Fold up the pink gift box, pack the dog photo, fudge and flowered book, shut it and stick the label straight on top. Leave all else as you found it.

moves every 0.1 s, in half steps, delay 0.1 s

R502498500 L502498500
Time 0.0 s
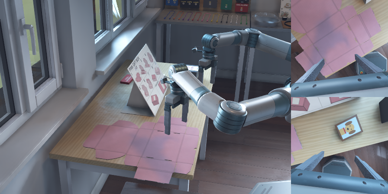C527 R587728740500600500561500579128e657670788 L536725623500600500561500579128e578670551

R502494500 L502494500
R502486500e497490497 L502486500e497486503
R504474501e498478498 L504472501e497474503
R504460501e498464498 L504458501e497462503
R504448501e498456498 L504446501e497454503
R502438498e497446497 L502436500e497446503
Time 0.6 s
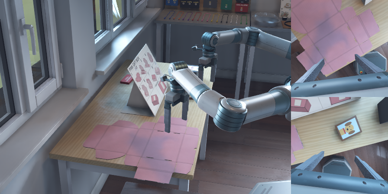C527 R587723740500600500561500579128e657665788 L536720623500600500561500579128e578665551

R502436498e497444497 L502436500e497442503
R502438498e497444497 L502438500e497442503
R502442500e497446497 L504442501e497442503
R502442500e498446498 L502440500e497442503
R504444501e498448498 L504444501e500444502
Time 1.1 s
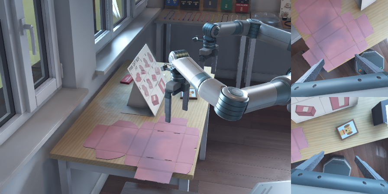C527 R587712740500600500561500579128e657655787 L536708623500600500561500579128e578655551

R504450501e498454498 L502450500e498450502
R504452501e498454498 L504450499e498450502
R502450500e497452497 L502448498e497450503
R502446500e497452497 L502446500e497448503
R502446498e497450497 L502446500e497446503
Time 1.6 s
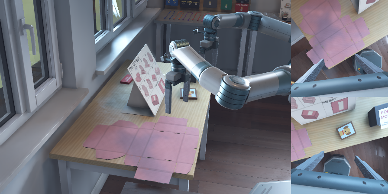C527 R587700740500600500561500579128e657641788 L536696623500600500561500579128e578642551

R504446499e497450497 L504444501e497444503
R504446499e497448497 L504444501e497444503
R504444501e498448498 L504442501e497444503
R502444500e497450497 L504444501e497446503
R502448500e497452497 L502448500e497446503
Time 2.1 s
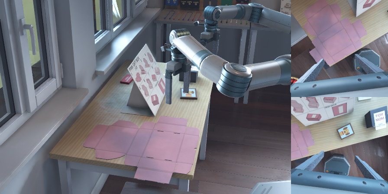C527 R587688740500600500561500579128e657630788 L536685623500600500561500579128e578630551

R502458500e496456499 L502458500e498448502
R504472501e498468500 L502472500e500462500
L504484499
R504494501
hold
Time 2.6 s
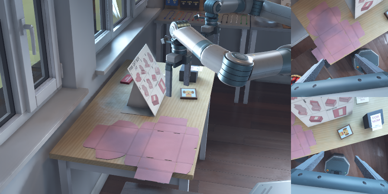C527 R587682740500600500561500579128e657624788 L536678623500600500561500579128e578623550

hold
hold
hold
B501503503
B504511509
B509522518
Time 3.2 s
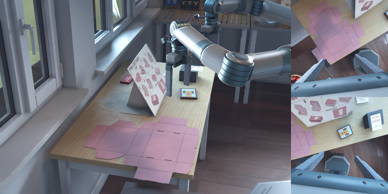C527 R586681739500600500561500579128e654624786 L536678622500600500561500580128e578623548

B513533526
B516543534
B518551540
B520557546
B521560549
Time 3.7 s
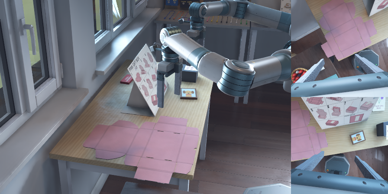C527 R561682715500600500552500585128e626624770 L523678594500600499552500585128e573624526

B521563551
B521564552
L504496502 B521562551
B521558548
B519554543
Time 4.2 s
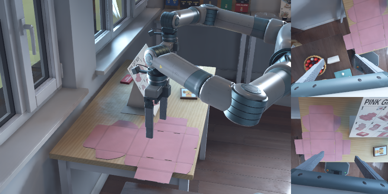C527 R525682665500600500536500593128e578624732 L510678539500600500535500593128e572624482

B517547538
B514538531
B510528524
B506518515
hold
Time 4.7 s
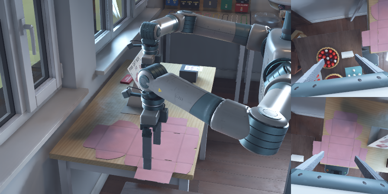C527 R505682627500600501523499597128e549624700 L506679500500600500523500597128e575623451

hold
hold
hold
hold
hold
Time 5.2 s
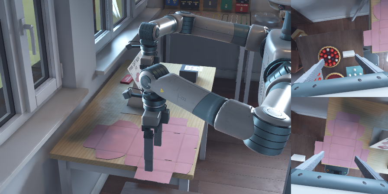C527 R504681625500600500522500597128e547624698 L507678498500600500522500598128e576623449

hold
hold
hold
hold
hold
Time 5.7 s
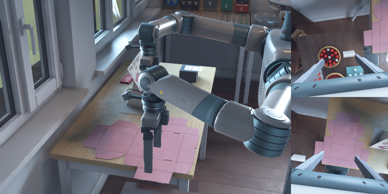C527 R504681625500600500522500598128e547624697 L507678497500600500522500598128e576623449

hold
E492502
R503498502 E470510
E437520
E404531
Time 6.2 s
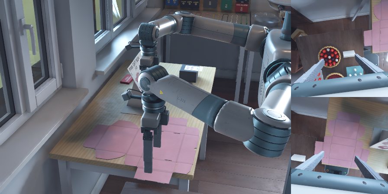C527 R504681624500600500522500598128e547624697 L507678497500600500522500598128e576623449

E379539
E368542
E373540
E394534
E428523
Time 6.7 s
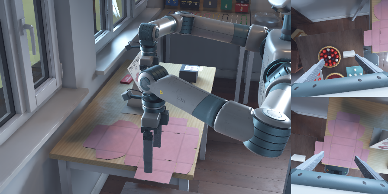C527 R504681625500600500522500598128e547624697 L507678497500600500522500598128e576623449

hold
hold
hold
hold
hold
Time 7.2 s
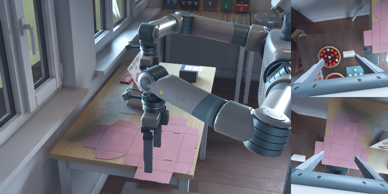C527 R504681625500600500522500598128e547624697 L507678497500600500522500598128e576623449

hold
R505502503500500502462 L500500510500502500500
R518518506502500508500 L484514547500514500500
R535538508504500516500 L466532592500526500500
R546554512505500519500 L452544626500536500500
R548560513503500522500 L447550640500540500500e391460579
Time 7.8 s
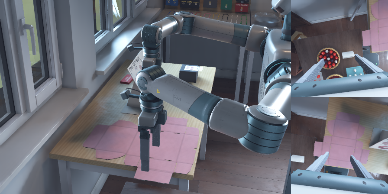C527 R506684625496600501522499598090e548625700 L504680503500600500528500596128e571621452

R550560511503500522500 L447550642502542500500e391466587
R552560510505500521500 L447550640502542500500
R551558508505500521500 L447550640504542499500
R550560511505500521500 L447552640502542501500
R549560509505500521500 L447552640502542501500e401506614
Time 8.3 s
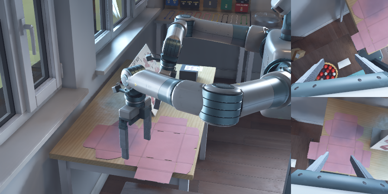C527 R517699627478597505522500597090e550632707 L491693536502600500558499581128e543615475

R549560509505500521500 L445552642502540501500e407510620
R549562509505500521500 L445550642502540501500e413516627
R547564507505502523500 L445550640502540501500e420528630
R545564506505500523500 L447550640502542501500e427534634
R542564503505500523500 L447552640502542501500e435538641
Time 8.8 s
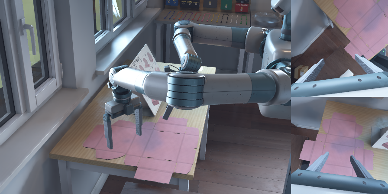C527 R527713629462592509523500597090e550641706 L479704566503600500580498560128e525618502

R537566500505500523500 L446556638502542501500e442548645
R534568496506500525500 L446558638502542501500e451554649
R529570491504500526500 L447564634502542501500e460566651
R524570488504500526500 L448574629502544501500e471574655
R514570482505500523500 L453590616502544501500e482584650
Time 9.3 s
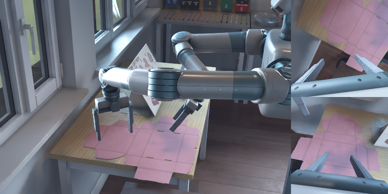C527 R534727628446583513523500597090e548656698 L467717595504600500595496532128e515629533

R507568476506500523500 L456606601502544501500
R499568469506502523500e497568437 L463624581502544501500
R495562468505500521500 L471628560500540502500
R496544476504500516500 L484594535501528504500
L492548516
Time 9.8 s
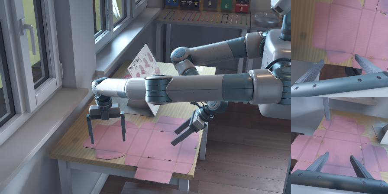C527 R534742623433572516524500597090e548670685 L459742614506600500600494501128e516650560

L497512503
hold
hold
hold
hold
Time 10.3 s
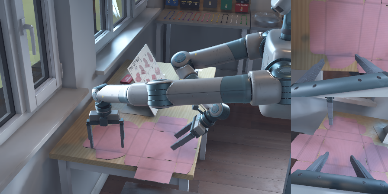C527 R534744622431571516523500597090e548671684 L458746615504600500600496497128e516652561

hold
L504494499
R502498501
hold
R502498501
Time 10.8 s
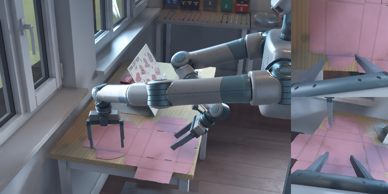C527 R534744622431571516523500597090e548671684 L458745615504600500600496497128e516651560

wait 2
R501518496 L505518495
R501536494 L504538493
R501544494e506524492 L504546493
R499536496e505518495 L503538497
R502522500e503510497 L504520499
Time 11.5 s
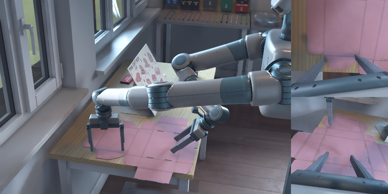C527 R534749621431571517524500597090e549674684 L458750614504600500600496497128e517655561

hold
L504508499
hold
hold
hold
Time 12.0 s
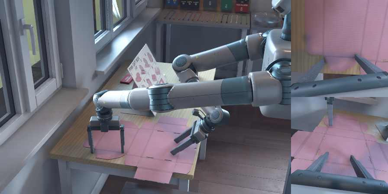C527 R534750621430570517523500597090e549675683 L458752614503600500600497497128e517656561

L512504497
R500512502 L519504495
L525504494
L525504494
L519504495
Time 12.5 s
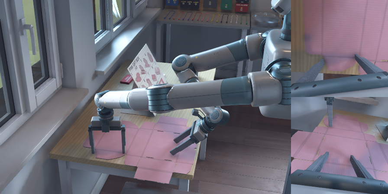C527 R533750621430570517523500597090e549675683 L460752614502600500600498497128e516655558

L514502497501500496500
L514490499509500494500e497496486
L514476499520500489500
L515460501541494484500
L514448507560486478500
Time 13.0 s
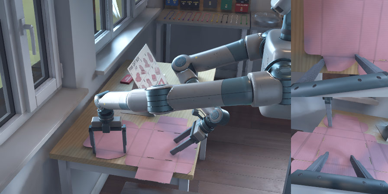C527 R533750621430570517523500597090e549675682 L461750613506599511600494498128e515654550

L516434508576476472500
L516420508577472468500e516540383
L521404503556476475500
L531394499529484483500
L547384491511496493500
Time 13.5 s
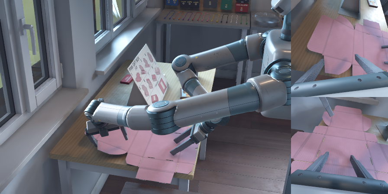C527 R533750621430570517523500597090e549675683 L464733614517583554597476507128e518657526

L566380482504506501500e509434418
L588384473504514507500
L605390467502518510500
L623406463503520512500
L634420460502520510500e539452403
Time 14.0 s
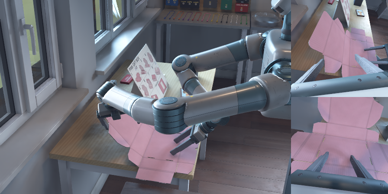C527 R533750621430570517523500597090e549675683 L482709608516582554598481500128e522643504

L643440460503516505500e542462410
L647456461502512501500
L646474464
L642490467
L637508470e539500439
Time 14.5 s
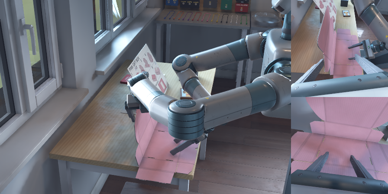C527 R533750621430570517523500597090e549674683 L512700600516582554599486492128e532637485

L633524471500502498500e537502448
L625540473
L617550474
L604558478
L591564478
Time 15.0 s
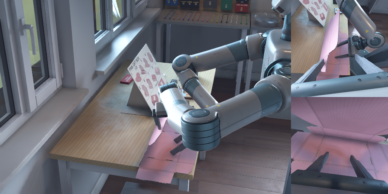C527 R533750621430570517523500597090e549675683 L536707594516582554599486492128e539638476

L576564482
L562564485
L547554491
L534546494
L518526500
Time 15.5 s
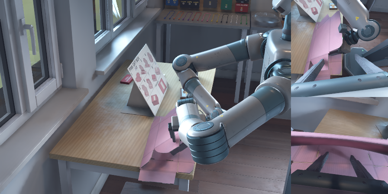C527 R533750621430570517523500597090e549674683 L550721591516582555599486492128e544647472

hold
hold
hold
hold
L489472513500492498500e491482506
